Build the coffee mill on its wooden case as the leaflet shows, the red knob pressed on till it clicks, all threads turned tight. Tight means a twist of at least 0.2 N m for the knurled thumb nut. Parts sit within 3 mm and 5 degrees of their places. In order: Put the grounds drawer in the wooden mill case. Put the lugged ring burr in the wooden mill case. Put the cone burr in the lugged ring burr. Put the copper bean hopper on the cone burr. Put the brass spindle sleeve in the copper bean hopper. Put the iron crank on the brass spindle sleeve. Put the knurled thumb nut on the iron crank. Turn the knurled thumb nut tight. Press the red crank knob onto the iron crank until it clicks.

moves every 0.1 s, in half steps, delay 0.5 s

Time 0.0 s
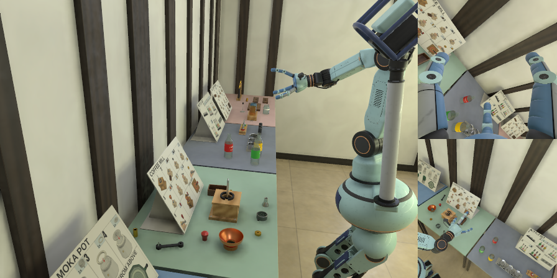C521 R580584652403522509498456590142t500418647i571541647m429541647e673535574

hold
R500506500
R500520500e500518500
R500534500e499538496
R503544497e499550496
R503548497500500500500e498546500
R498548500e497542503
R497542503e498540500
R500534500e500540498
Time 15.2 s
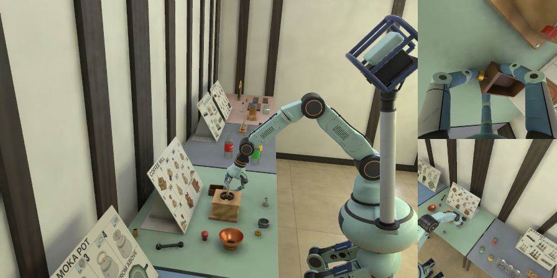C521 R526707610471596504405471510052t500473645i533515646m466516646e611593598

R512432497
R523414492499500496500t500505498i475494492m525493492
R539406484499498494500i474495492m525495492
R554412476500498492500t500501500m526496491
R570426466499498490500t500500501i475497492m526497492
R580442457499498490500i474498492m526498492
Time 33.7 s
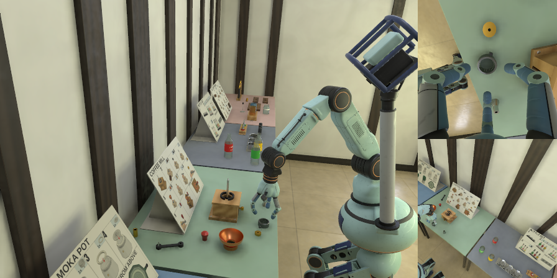C521 R560699548499600501441498581070t500457647i537521647m462522646e622582574

hold
R502508500498490500500t500502500i497498499m502499500
R502516500498480500500t500508499i490494498m509495499
R502522500498474500500t500503500i497498500m503498500
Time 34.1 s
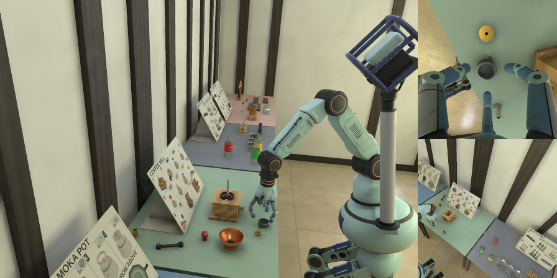C521 R560701548500600501443499582070t500457647i537521647m462522646e621583574

R502526501498472499500t500509498i490494498m511494498
R500526502498482499500t500499501i503502501m499501501
R500522500500494500500t500498501i503502501
R500514500
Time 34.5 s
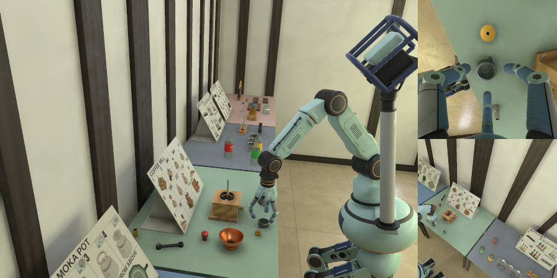C521 R560703548500600501437499578064t500460646i534519646m465520646e620583574

hold
R500500500
hold
Rt500506500i495497500m505497500
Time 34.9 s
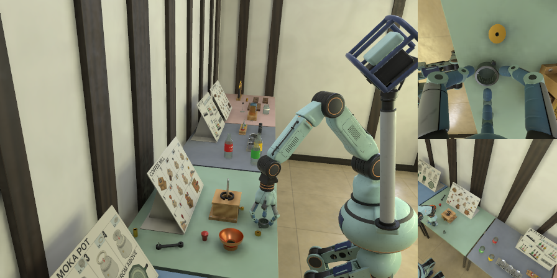C521 R560708548500600499427501568058t500463647i532518646m468518646e618585574

hold
Rt500506500m505497500
Rt500506500i495497500m505497500
Rt500506500i495497500m505497500
Rt500501500m505497500
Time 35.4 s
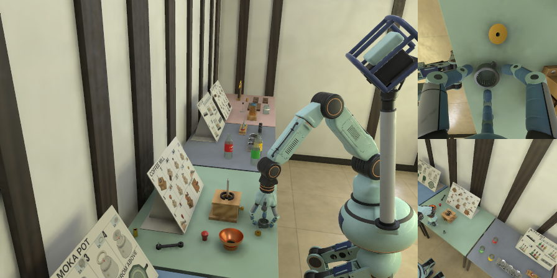C521 R560708548500600500427500568059t500463647i532519647m468519647e617586573

Rt500504499i496498499m504497499
Rt500509497i490494496m510494496
Rt500515495i484491493m516490493
Rt500515494i483491492m517490492
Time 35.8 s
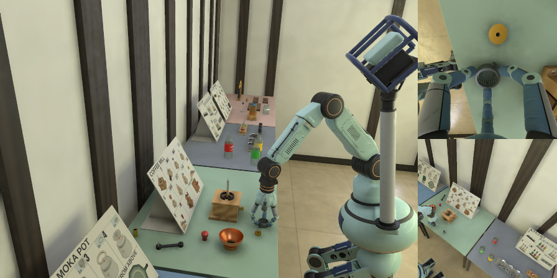C521 R560708548500600500427500568046t500470647i527515647m473516647e618586573

hold
Ri484491493m517489492
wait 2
R500482500
R498462500500498500500
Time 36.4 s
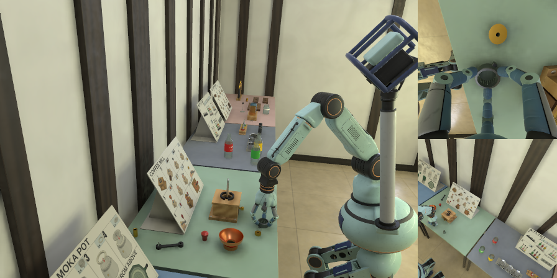C521 R560709548500600500427500568043t500471647i525515646m474516647e617586573

R491434504500492500500
R480414511500488500500
R466406519500486500500
R453410524500482500500
R444414531500480500500
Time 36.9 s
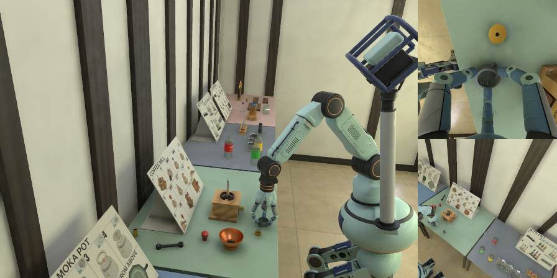C521 R560706548500600500427500568043t500471646i525515646m474516647e618585574

R440418532500478500500
R437420535500478500500
R435426535500478500500
R431428538500476500500
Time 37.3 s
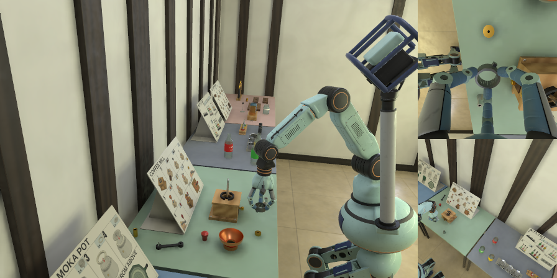C521 R553685552500600500420500560043t500471646i525515646m474516647e624580577

R429434539500476500500
R431450538502480501500
R438470532502484501500m516488492
R453506524500486500500
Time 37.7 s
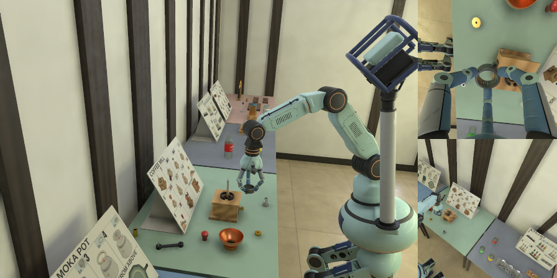C521 R541670558500600499412500547043t500471646i525515646m474516647e622581579

R471542516500486500500
R485570508500486502500
R497586503500486502500
R502582500500490502500
